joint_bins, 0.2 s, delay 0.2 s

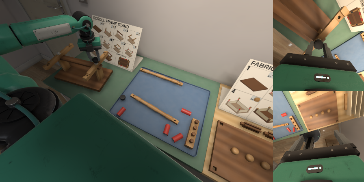R joints 116 65 -94 119 -71 102 -125, 461 -320 388, 0 0 -100, 0 -100 0, 110. L joints 82 92 -88 104 -91 85 -121, 440 594 189, 0 0 -100, 73 -69 0, 34. Torso joints 672. Base. Head 37 53. Camera 113 44 655, 48 36 -80, 60 -80 0

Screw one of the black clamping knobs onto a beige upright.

128 128 128 128 128 128 128 255 125 128 130 128 128 128 84 0 129 128 128 128 128 128
